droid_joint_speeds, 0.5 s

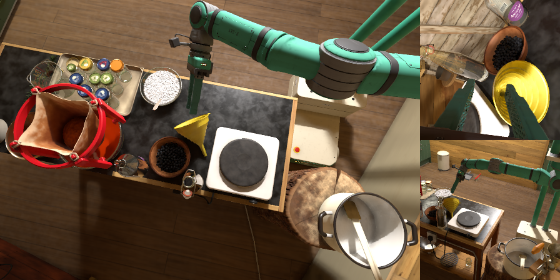R joints 78 95 121 51 111 102 121, 166 -765 980, 82 -2 -58, -54 -38 -75, 50. Camera 401 -652 1660, -20 -4 -98, -20 98 0

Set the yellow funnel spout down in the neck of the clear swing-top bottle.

[0.04, -0.04, 0.03, -0.06, 0.03, -0.02, 0.01, 0.61]
